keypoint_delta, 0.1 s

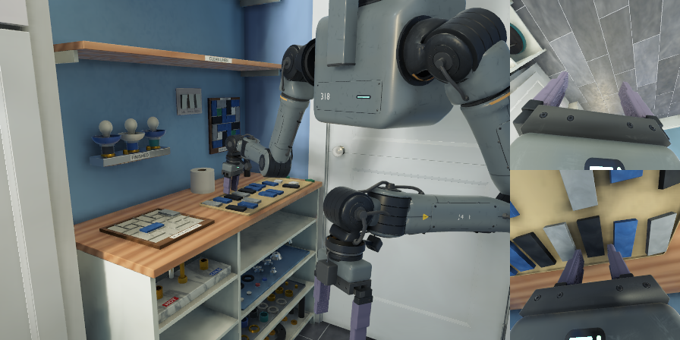R -109 420 1559, -13 99 8, -54 0 -84, 45. L 151 410 602, -6 99 -8, 44 -5 -90, 94. Base. Camera 465, 0 21 98, 100 0 0

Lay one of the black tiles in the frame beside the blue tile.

R500503500 L500500500 B500500500
